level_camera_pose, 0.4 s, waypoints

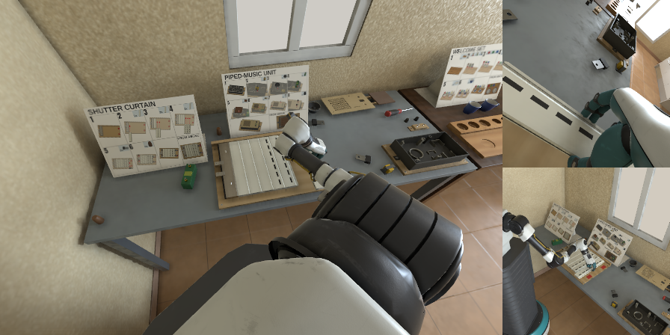R 251 682 546, -1 100 0, 98 1 20, 54, tips 15 13 124, 24 82 125, 6 82 125, -10 43 56, -22 42 51. Base. Head -42 54. Camera 1542, 0 81 58, 100 0 0
R563671387499600500598501520054t500500500i500500500m500500500r500500500l500500500 B500500500 E500500

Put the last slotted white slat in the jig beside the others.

R563673349500600498598500519040t501517498i499492499m500491498
